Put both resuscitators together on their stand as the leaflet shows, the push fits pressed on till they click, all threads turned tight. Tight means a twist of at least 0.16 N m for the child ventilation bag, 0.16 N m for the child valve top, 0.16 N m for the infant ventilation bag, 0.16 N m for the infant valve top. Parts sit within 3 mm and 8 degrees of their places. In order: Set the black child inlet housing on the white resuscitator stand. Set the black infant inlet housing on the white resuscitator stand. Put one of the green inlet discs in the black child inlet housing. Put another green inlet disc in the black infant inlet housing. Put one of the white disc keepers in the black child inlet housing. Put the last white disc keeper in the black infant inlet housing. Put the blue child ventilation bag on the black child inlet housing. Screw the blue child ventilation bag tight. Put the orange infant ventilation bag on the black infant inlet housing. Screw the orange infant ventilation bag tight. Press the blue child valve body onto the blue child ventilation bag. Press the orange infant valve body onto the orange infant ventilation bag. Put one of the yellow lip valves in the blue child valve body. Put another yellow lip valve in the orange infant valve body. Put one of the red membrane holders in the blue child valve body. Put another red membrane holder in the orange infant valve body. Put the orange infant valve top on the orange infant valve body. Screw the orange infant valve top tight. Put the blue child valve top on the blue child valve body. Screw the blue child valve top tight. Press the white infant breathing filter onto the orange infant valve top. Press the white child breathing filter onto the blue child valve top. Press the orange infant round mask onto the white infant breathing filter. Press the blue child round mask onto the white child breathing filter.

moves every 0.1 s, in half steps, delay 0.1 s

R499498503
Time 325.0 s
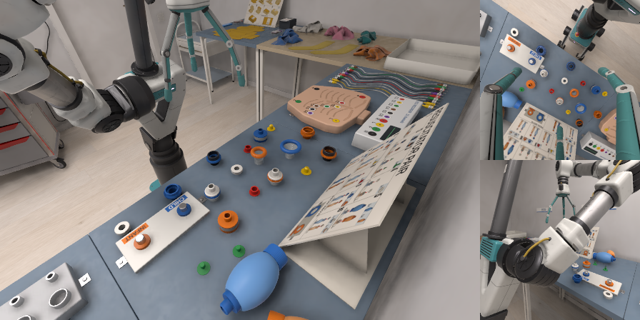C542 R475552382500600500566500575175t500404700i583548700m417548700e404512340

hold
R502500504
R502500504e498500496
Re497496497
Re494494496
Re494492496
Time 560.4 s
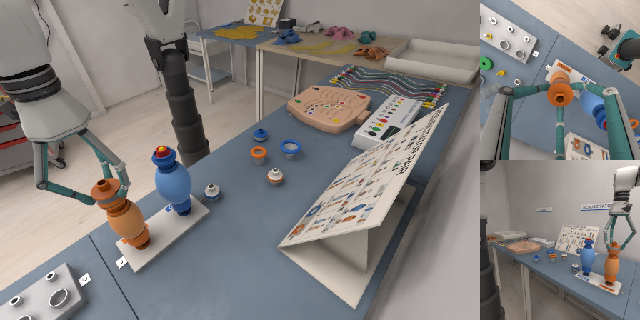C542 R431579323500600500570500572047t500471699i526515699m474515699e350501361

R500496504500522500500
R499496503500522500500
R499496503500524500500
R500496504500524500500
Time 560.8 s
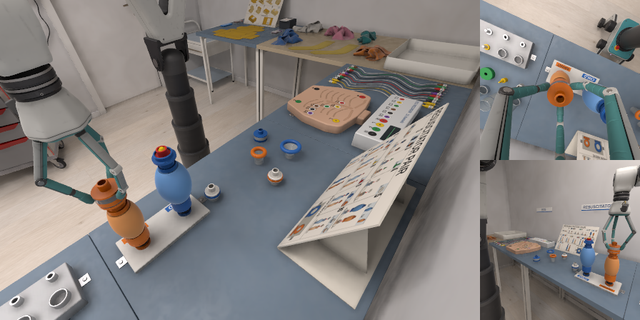C542 R431579323500600500579500562047t500471699i526515699m474516699e350501361

R500496504500524500500
R500496504500524500500
R500496504500524500500t500511498i483493496m514489496
R500496504498524501500
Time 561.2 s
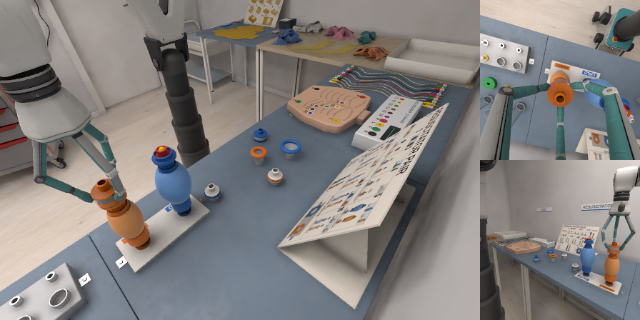C542 R431579323500600500586500550047t500471699i527514699m475516699e350501361

R500496504498524501500
R500496504500524500500
R500496504500522500500
R499496503500518500500i482495496m513488496
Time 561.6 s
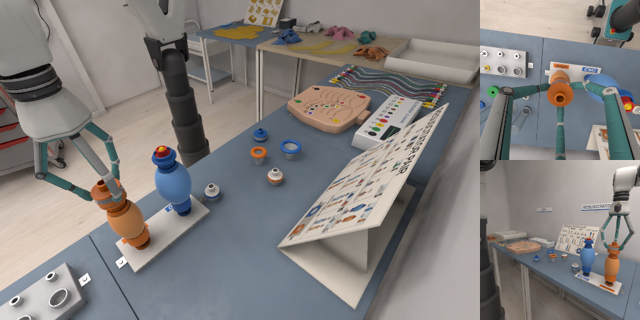C542 R431579323500600500592500538047t500470699i527514699m475516699e350501361

R500496504500512500500
R500496504500510500500
R502496504500510500500
R500496504500510500500
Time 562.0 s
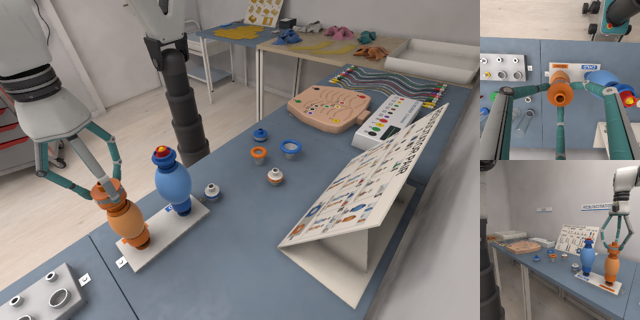C542 R431579323500600500595500531047t500470699i527514699m475516699e350501361

R500496504500510500500i481496495m512487495
R500496504500510500500
R500496504500510500500
R500496504498510501500
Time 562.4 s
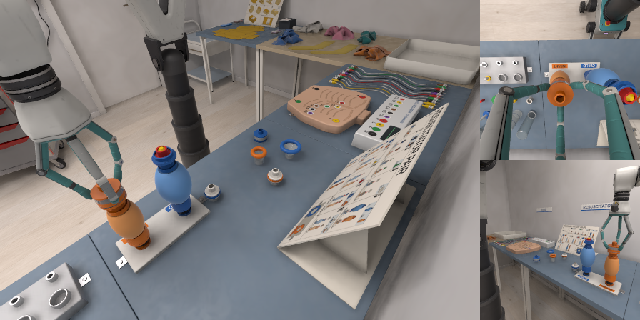C542 R431579323500600500597500526047t500470699i527514699m475516699e350501361

R500496504498510501500
R500496504500498500500
hold
hold
